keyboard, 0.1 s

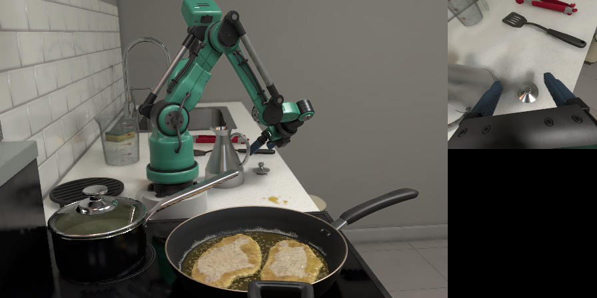R 92 299 1103, -51 65 56, 73 0 68, 68. Camera 368, -1 26 97, 100 2 0

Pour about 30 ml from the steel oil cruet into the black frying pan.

> a5 r21 s5 k1 l1 z8
